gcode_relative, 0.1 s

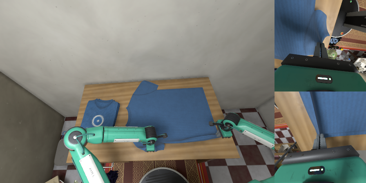R 391 -431 48, -13 2 -99, 98 -14 -13, 3. L 387 61 97, -13 2 -99, -98 15 13, 4. Base. Camera 218 98 1049, 55 -2 -84, -16 -98 -8

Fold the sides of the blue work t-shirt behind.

T1 G91 G1 X7.1 Y-1.5 Z4.9 A0.2 B1.6 C0.0 S5.3
T2 G91 G1 X16.0 Y-2.2 Z11.1 A-0.1 B1.6 C0.0 S0.0
